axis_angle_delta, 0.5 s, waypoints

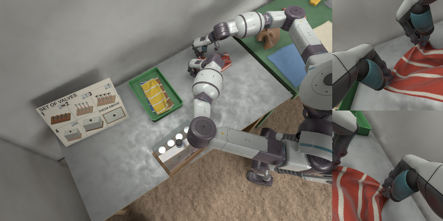R 798 -328 46, 0 0 -100, 99 11 0, 0, tips 20 46 153, 31 62 155, 5 61 154. L 757 -168 54, 0 0 -100, -99 17 0, 0, tips 20 -50 153, 30 -60 154, 5 -61 154. Base. Camera 519 630 1268, 23 -36 -91, -91 -42 -6

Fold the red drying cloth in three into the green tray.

right position: 0.1 0.0 0.9; rotation: -0.15 0.23 -0.96 0.1; thumb: 0.5 3.1 -1.2; index: -0.3 -2.0 -0.9; middle: 0.2 -1.0 -0.5
left position: 0.0 0.0 0.0; thumb: 0.5 -2.8 -1.3; index: -0.2 1.9 -0.9; middle: 0.1 0.9 -0.5
base: 0.0 0.0 0.0
